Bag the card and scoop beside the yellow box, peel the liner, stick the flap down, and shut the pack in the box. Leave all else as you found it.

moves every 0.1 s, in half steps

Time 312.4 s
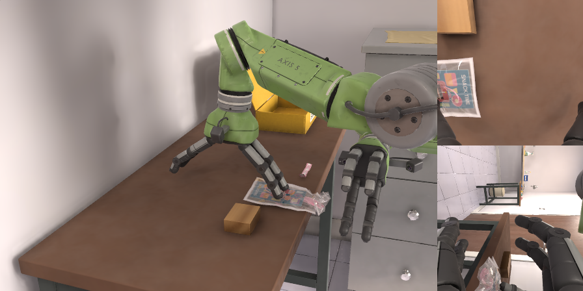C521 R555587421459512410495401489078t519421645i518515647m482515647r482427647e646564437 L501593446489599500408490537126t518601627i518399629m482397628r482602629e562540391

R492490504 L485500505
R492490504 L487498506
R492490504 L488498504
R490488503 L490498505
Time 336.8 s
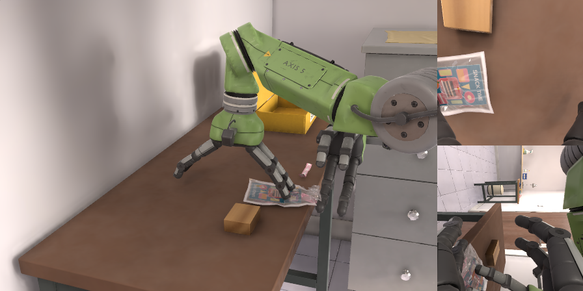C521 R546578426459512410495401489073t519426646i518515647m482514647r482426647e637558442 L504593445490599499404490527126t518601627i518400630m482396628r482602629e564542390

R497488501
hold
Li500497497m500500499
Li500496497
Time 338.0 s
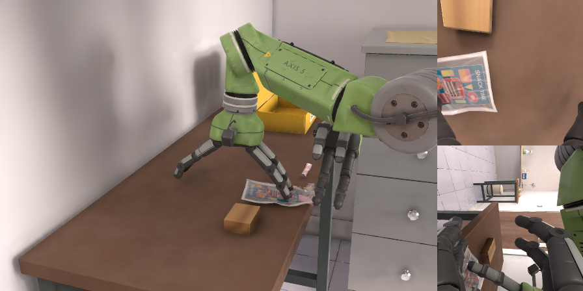C521 R544575426459512410495401489073t519426646i518515647m482514647r482426647e636557443 L504593445490599499404490527126t518601627i518398628m482400630r482602629e564542390

R495494502 Lm500494494
R493494502 Lm500493494
R493496502
R492496504 Lm500493494
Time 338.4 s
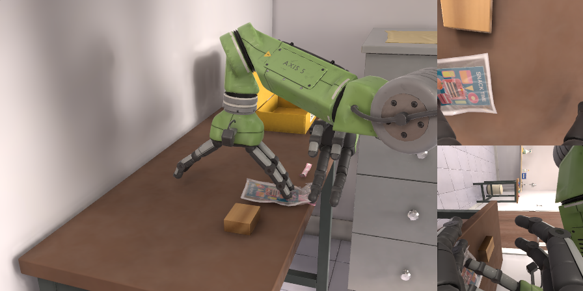C521 R542574427459512410495401489073t519426646i518515647m482514647r482426647e634556444 L504593445490599499404490527126t518601627i518397628m482397628r482602629e564542390

R492498504
R490498503
R493498502 Lm500499499
R496500501 Lm500502502
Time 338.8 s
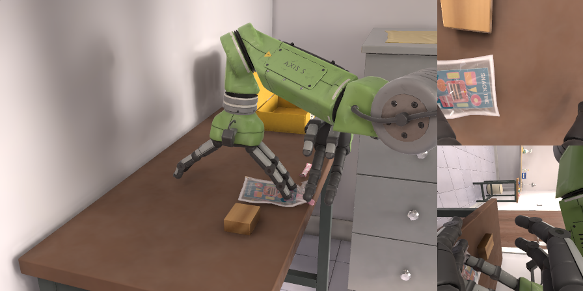C521 R540574428459512410495401489073t519426646i518515647m482514647r482426647e632555445 L504593445489599499404490527126t518601627i518397628m482394626r482602629e564542390

Lm500503503
hold
Lm500503502
hold
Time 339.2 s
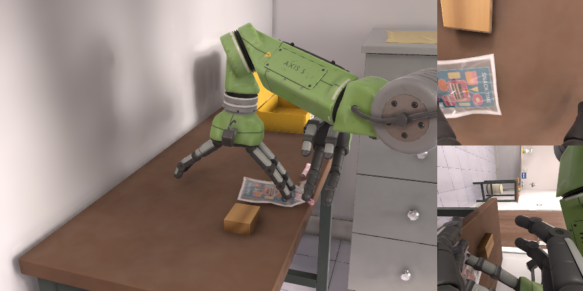C521 R540574428459512410495401489073t519426646i518515647m482514647r482426647e632555445 L504593445489599499404490527126t518601627i518397628m482396628r482602629e564542390

L498492499m500502501
L496488501
L489488502500498500500
L482494502500496500500m500499499
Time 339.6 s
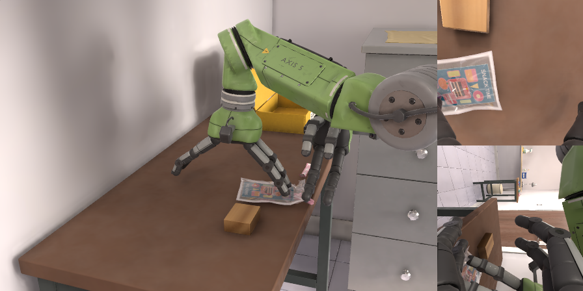C521 R540574428459512410495401489073t519426646i518515647m482514647r482426647e632555445 L504592445490599499404490527126t518601627i518397628m482399630r482602629e563540391

L482498504499494502500
L486502504
L493504502500498500500
L498506499
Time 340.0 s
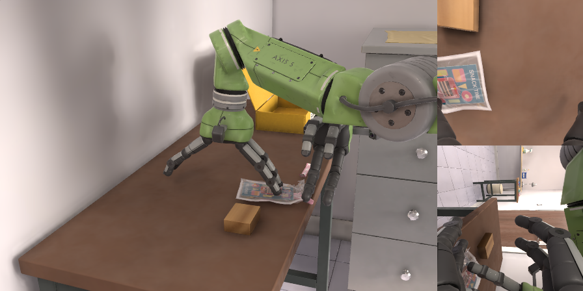C521 R540574428459512410495401489073t519426646i518515647m482514647r482426647e632555445 L500592446489599499403490524126t518601627i518397628m482399630r482602629e561538392

L501504498
R503498499
hold
Lm500498499
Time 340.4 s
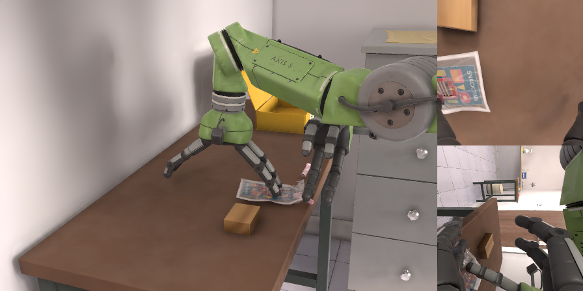C521 R540574428459512410495401489073t519426646i518515647m482514647r482426647e632555445 L499593446490599499403490524126t518601627i518397628m482399630r482602629e561538392

Lm500498498
R498498499 Lm500499499
R496498501
R493498502
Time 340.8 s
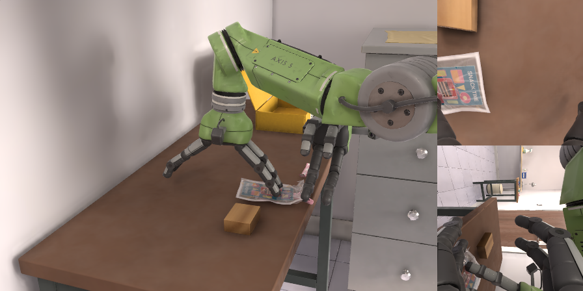C521 R539574428459512410495401489073t519426646i518515647m482514647r482426647e631555445 L500593446490599499403490524126t518601627i518397628m482398629r482602629e561538392

R491498501
R491498501
R493500502
R493500502
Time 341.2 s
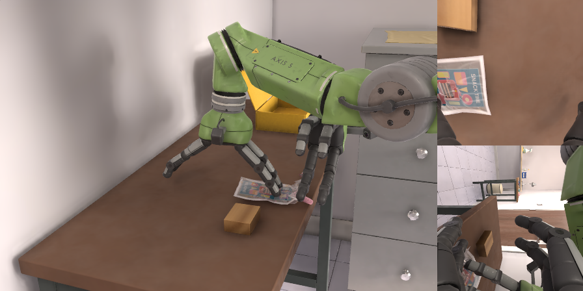C521 R537574428459512410495401489073t519426646i518515647m482514647r482426647e629554446 L499593446490599499403490524126t518601627i518397628m482398629r482602629e561538392

R491498501
R492500499
R494500500
Lm500498499
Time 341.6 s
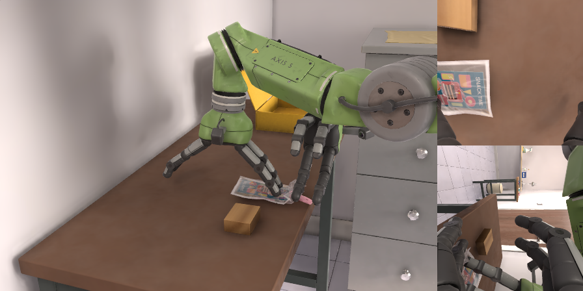C521 R535574429459512410495401489073t519426646i518515647m482514647r482426647e627553447 L499593446490599499403490524126t518601627i518397628m482398629r482602629e561538392

R500498500
hold
Lm500501501
hold
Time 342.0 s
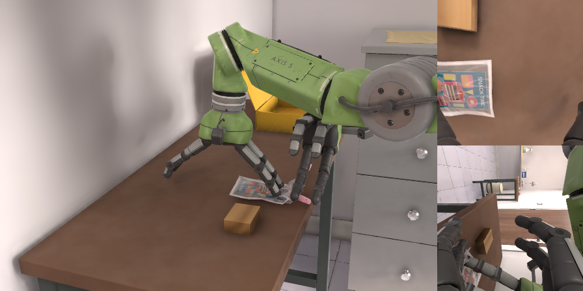C521 R535574429459512410495401489073t519426646i518515647m482514647r482426647e627553447 L499593446490599499403490524126t518601627i518397628m482396628r482602629e561538392

R510498495
R520496492
R527496490
R529496489
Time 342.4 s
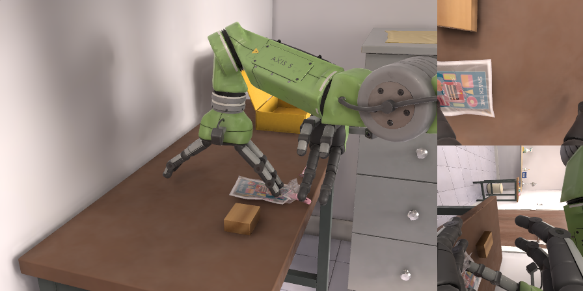C521 R538573428458512410495401489073t519426646i518515647m482514647r482426647e630555445 L499593446490599499403490524126t518601627i518397628m482397628r482602629e561538392

R532498488
R536500487
R539506486
R537510485
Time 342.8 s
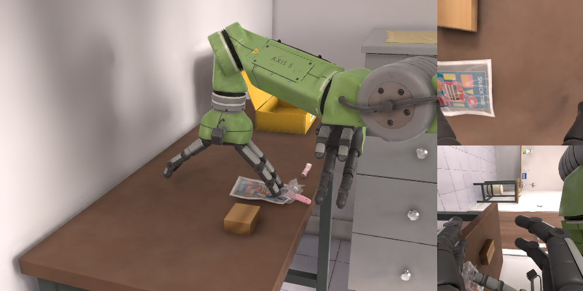C521 R546574425458512410495401489073t519426646i518515647m482514647r482426647e637558442 L500593446490599499403490524126t518601627i518397628m482397628r482602629e561538392

R529514489
R524520492
R519524494 L503500499
R517528493
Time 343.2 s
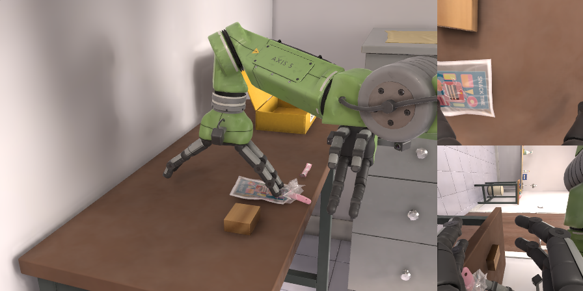C521 R550579424458512410495401489073t519426646i518515647m482514647r482426647e642561440 L500593446490599499403490524126t518601627i518397628m482397628r482602629e561538392

R517528493
R518528491 Lm500501500
R513518494
hold
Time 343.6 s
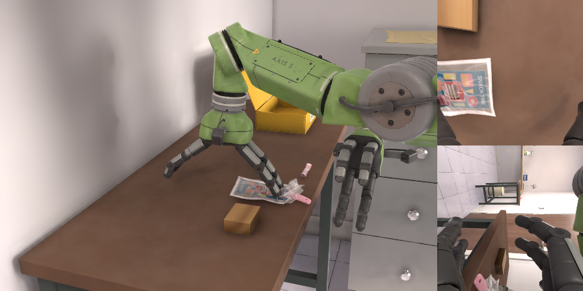C521 R553583422458512410495401489073t519426646i518515647m482514647r482426647e644562438 L500593446490599499403490524126t518601627i518397628m482398629r482602629e561538392

hold
R494490506 L501500498i500501500
R485482512 L501502498
R479478516 Lm500499499
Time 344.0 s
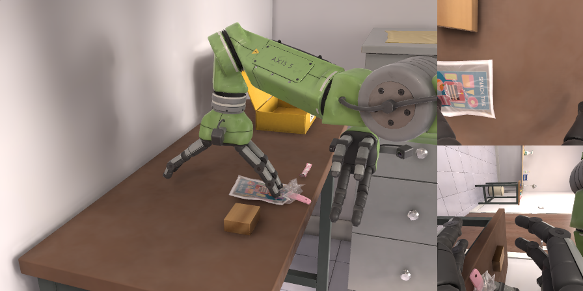C521 R551581424459512410495401489073t519426646i518515647m482514647r482426647e642561440 L500593446490599499403491524126t518601627i518399630m482399629r482602629e560538392

R479480516
R480480514
R483482513 L503500499501500503500i500498498m500498498
R484486509 Li500497498
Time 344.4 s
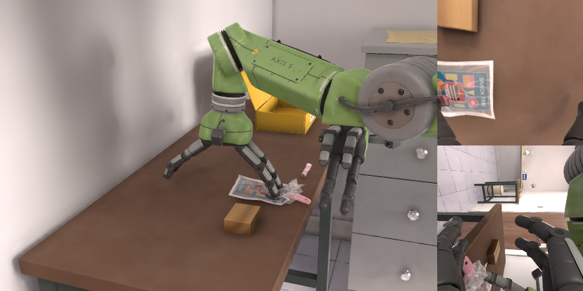C521 R547578427459512410495401489073t519426646i518515647m482514647r482426647e638559442 L500593446490599499403491524126t518601627i518399630m482399629r482602629e560538392

R487490506
R492492504 Li500497498
Lm500497498
hold
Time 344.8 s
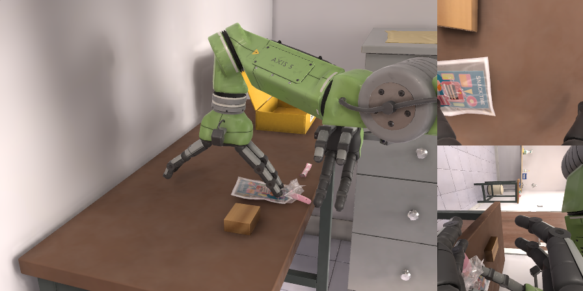C521 R545577428459512410495401489073t519426646i518515647m482514647r482426647e636558444 L500593446490599499403490524126t518601627i518395627m482396628r482602629e561539392

Li500501500m500498498
Li500502501
R498500499 L501500498m500501500
R494500500 L501502498
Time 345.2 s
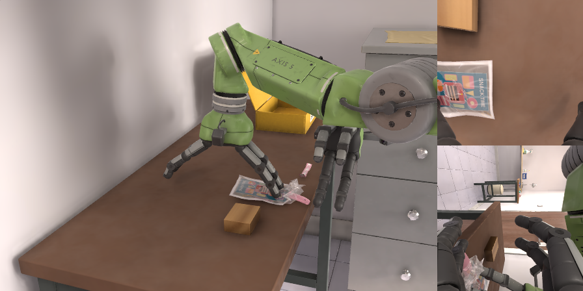C521 R545577428458512410495401489073t519426646i518515647m482514647r482426647e636558444 L500593446490599499403490524126t518601627i518398629m482398628r482602629e561539392

R491500501 Lm500499499
R490500503 L500504500
R490498503
R491498501 L503502499
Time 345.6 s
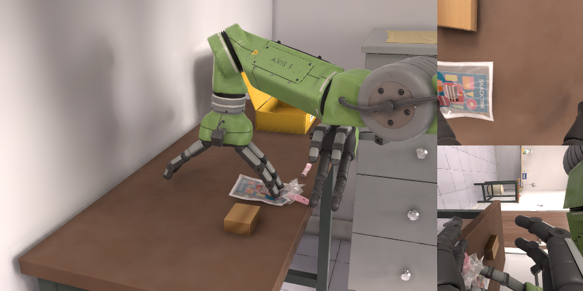C521 R543577429459512410494401489073t519426646i518515647m482514647r482426647e634557445 L500594446490600499403491524126t518601627i518399629m482397628r482602629e560538392

R489498502
R486498504 Li500498498
R486498504
R487496502 Li500497498
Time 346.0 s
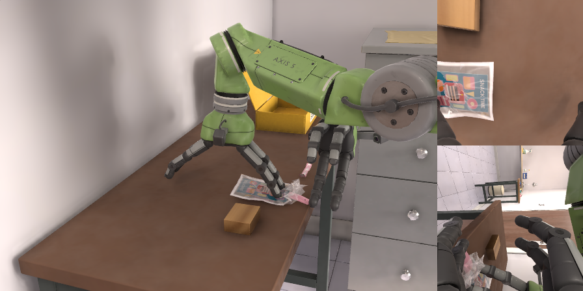C521 R542577429459513410491401490073t519426646i518515647m482514647r482428647e632556445 L500593446490599499403490524126t518601627i518399629m482397628r482602629e561539392

Li500497497
Rr500499500
hold
R494496500
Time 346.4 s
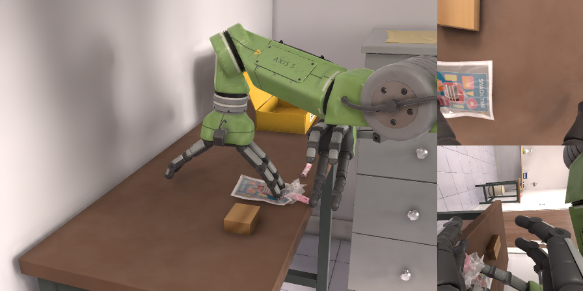C521 R542577429459513410490401490073t519426646i518515647m482514647r482428647e632556446 L500594446490599499403490524126t518601627i518398629m482397628r482602629e560539392

R498496499
R505498498
R510498497
R512496496 Lm500501500
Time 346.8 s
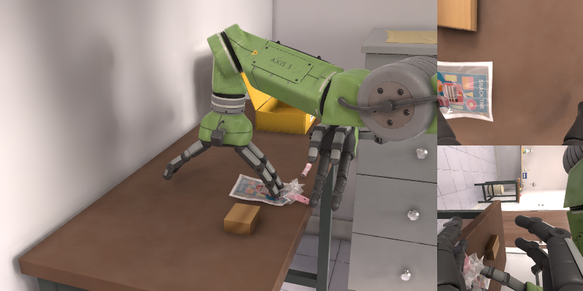C521 R543577429459512410493401489073t519426646i518515647m482514647r482427647e634557445 L499594446490600499403491524126t518601627i518398629m482397628r482602629e560538392

R512496496 Li500497497
hold
R505498498 Li500496497
Lm500497498
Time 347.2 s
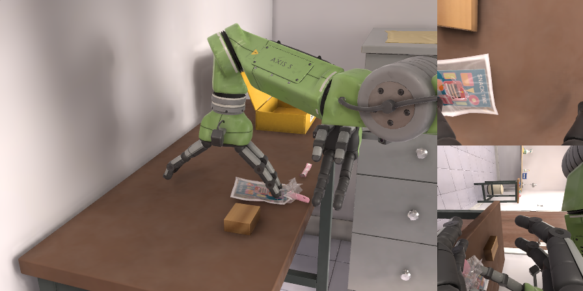C521 R544576428458512410495401489073t519426646i518515647m482514647r482427647e635558444 L500594446490600499403491524126t518601627i518396627m482400630r482602629e560538392

Li500497497m500497497
Lm500497497
R500498500 Li500501500
R496498501
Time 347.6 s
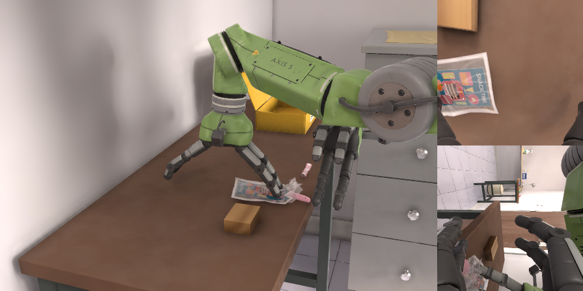C521 R544576428459512410495401489073t519426646i518515647m482514647r482427647e635558444 L500594446490600499403491524126t518601627i518397628m482400630r482602629e560539392

R491500501 Li500499499m500496497
R489500502
R489498502 Lm500496497
R489498502
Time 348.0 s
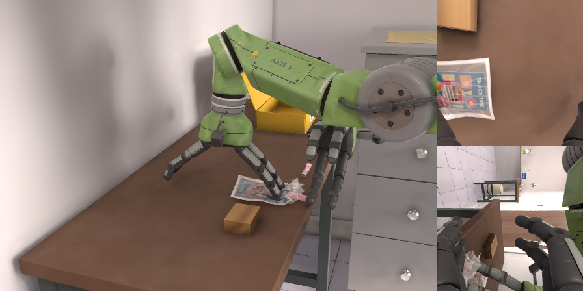C521 R542576429459512410495401489073t519426646i518515647m482514647r482427647e633556445 L500594446490600499403491524126t518601627i518396628m482395626r482602629e560539392

R491500501
Lm500501501
Li500501500m500502502
R503498499 Lm500503502
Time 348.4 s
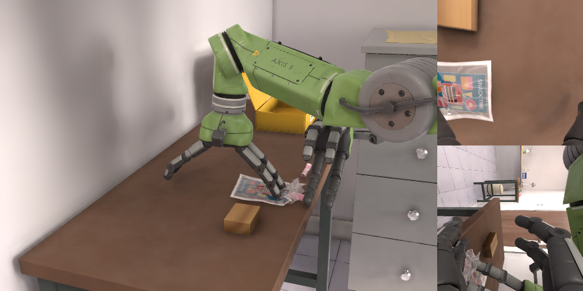C521 R541577429459512410495401489073t519426646i518515647m482514647r482428648e632556446 L500594446490599499403490524126t518601627i518398629m482395626r482602629e561539392

Lm500503502
Lm500503502
Li500498498
R503498499 Li500497498
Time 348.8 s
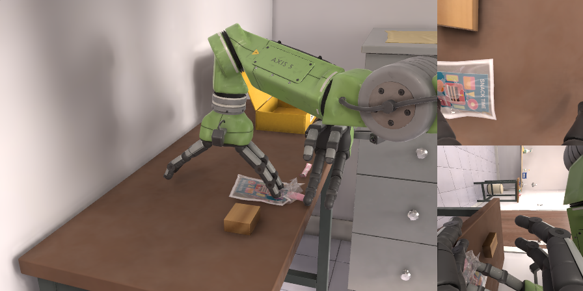C521 R541576429459512410495401489073t519426646i518515647m482514647r482427647e632556446 L500594446490600499403491524126t518601627i518399630m482398629r482602629e560538392

R507496498 Li500497497
R514492496 Li500497498
R520494492
R522498493 Li500499499
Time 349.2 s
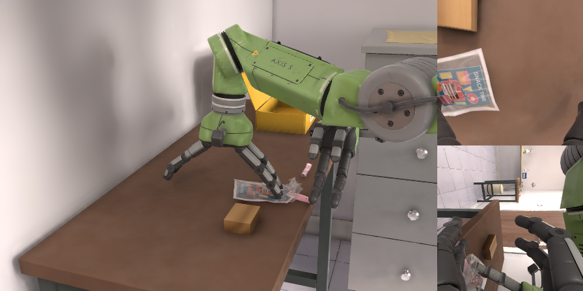C521 R544576428458512410495401489073t519426646i518515647m482514647r482427647e634557444 L500594446490600499403491524126t518601627i518395626m482399629r482602629e560539392

R518506496 Lm500499499
R511512498 Li500502502
R504512499
R502512501 Li500503502m500498499
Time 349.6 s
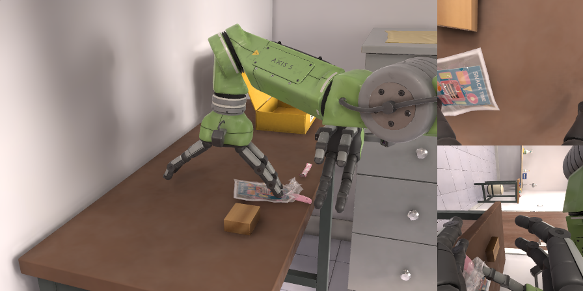C521 R545578428458512410495401489073t519426646i518515647m482514647r482427647e636558444 L500594446490599499403491524126t518601627i518395626m482399629r482602629e561539392

R500508500 Lm500498498
Li500504503
Li500503502
R503500499
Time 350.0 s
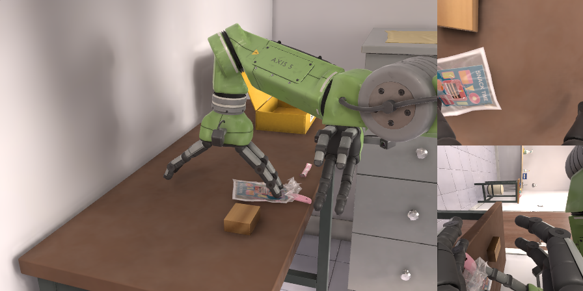C521 R545579428459512410495401489073t519426646i518515647m482514647r482427647e636558444 L500594446490600499403491524126t518601627i518397628m482399629r482602629e560538392

Lm500498498
L503502499i500502501m500497498
L508502496
L510502495m500498498
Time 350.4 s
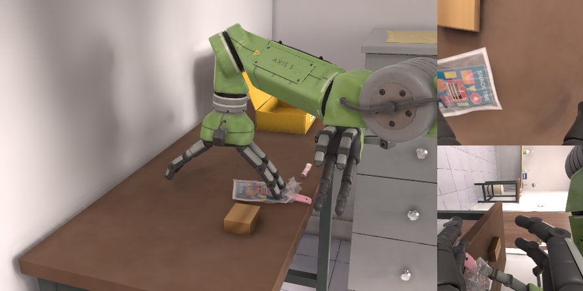C521 R545579428459512410495401489073t519426646i518515647m482514647r482427647e636558444 L500594446490600499403491524126t518601627i518399629m482396627r482602629e561539392

L510502495
L512504496i500499499
L512504496
L512504496i500497498m500499499
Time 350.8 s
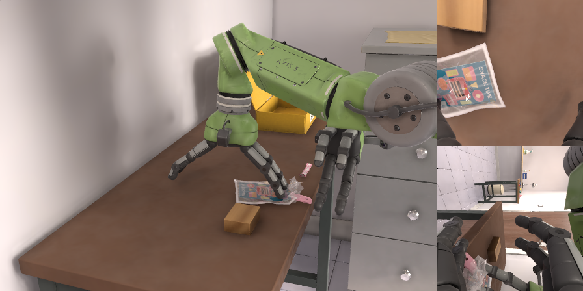C521 R545579428459512410495401489073t519426646i518515647m482514647r482427647e636558444 L502593445491600499403491524126t518601627i518400630m482398629r482602629e562540391

L512504496i500497498
Li500497498
hold
Lm500499499
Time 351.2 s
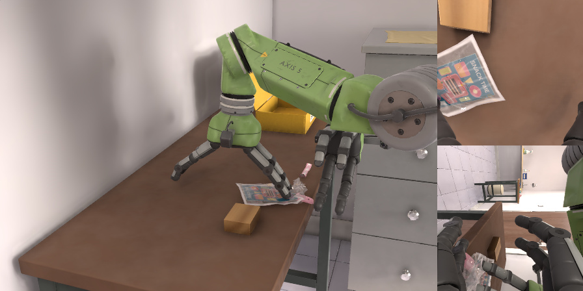C521 R545579428459512410495401489073t519426646i518515647m482514647r482427647e636558444 L503594445490600499403491524126t518601627i518396627m482397628r482602629e563541390

Li500501501
L503500499i500502501
hold
R501498498 L503502499i500502501
L503504499
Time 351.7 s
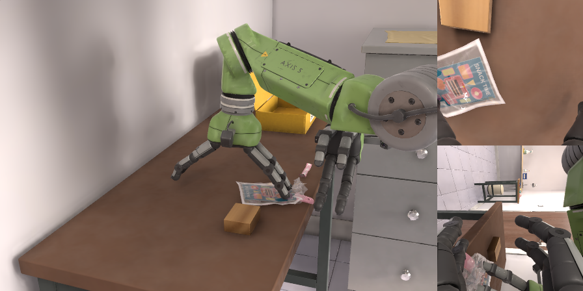C521 R545579428458512410495401489073t519426646i518515647m482514647r482427647e636558444 L503594445490600499403491524126t518601627i518398629m482397628r482602629e563541390

R499498496 L504506501499502502500
R499500496 L506504502501504503500
R499500496 L505504504501506503500
R499500496 L505504504501506504500
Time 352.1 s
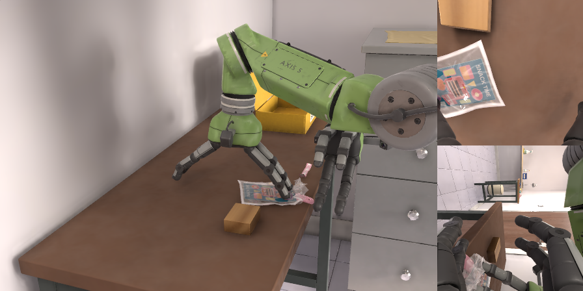C521 R545579427459512410495401489073t519426646i518515647m482514647r482427647e636558443 L504594445491600499404491526126t518601627i518399629m482398628r482602629e563541391

L505502504501506504500
R501498496 L507502505501506503500
R499498496 L507502505501506503500i500499499
R499498496 L507502505503506503500
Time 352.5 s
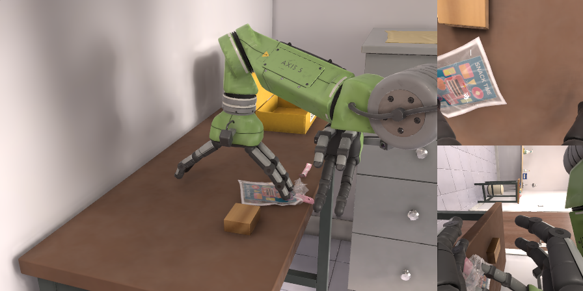C521 R545579427459512410495401489073t519426646i518515647m482514647r482427647e636558443 L505594446491600499405492531126t518601627i518399629m482398628r482602629e564541391

R499498496 L506502502503506503500
L506502502501506503500i500498499
R501500496 L507502505501506504500
L507502505501506504500i500499499
